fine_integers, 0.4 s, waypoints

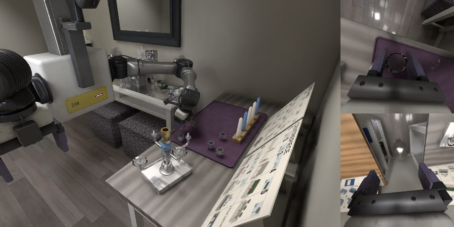R 500 -340 332, 0 0 -100, 0 100 0, 94. L 419 275 71, -34 -4 -94, -11 99 0, 53. Base. Camera 905 -400 593, -55 68 -48, 79 62 -2
49984,-33955,33172,-6,-31401,-15,9400,41907,27455,7124,1593,-27924,314,5285,0,0,0

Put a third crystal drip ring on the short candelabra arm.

49999,-33988,33191,-7,-31402,-10,9400,41500,17358,18613,7428,-26958,1286,4781,-1,2,0
